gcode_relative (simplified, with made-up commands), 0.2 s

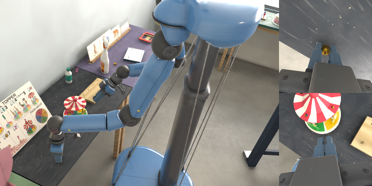R 384 -85 101, 59 25 -77, 37 -93 -2, 6. L 483 287 28, 0 0 -100, 17 -98 0, 20. Base. Camera 162 1113 1141, -1 -78 -62, -99 -8 12

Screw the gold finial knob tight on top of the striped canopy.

T1 G91 G1 X11.9 Y4.5 Z-27.1 A0.1 B-2.8 C3.2 S8.2
T2 G91 G1 X1.6 Y-18.7 Z19.1 A0.0 B-0.1 C3.9 S9.9
